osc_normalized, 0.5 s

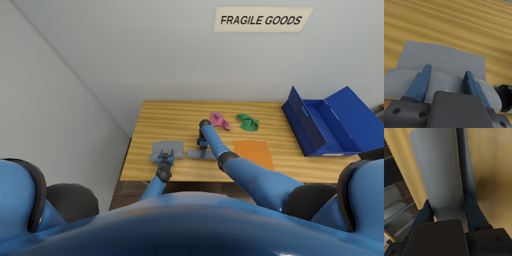R 425 -76 33, -56 4 -83, 82 -7 -56, 55. L 425 169 70, 81 8 -58, 9 -100 0, 60. Base. Head 0 58. Camera 98 0 902, 53 0 -85, 0 -100 0

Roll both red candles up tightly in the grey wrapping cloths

[0.000, 0.000, 0.000, 0.000, 0.000, 0.000, 0.00, 0.110, 0.010, -0.029, 0.001, -0.007, -0.002, -0.28, 0.000, 0.000, 0.000, 0.000, 0.000]
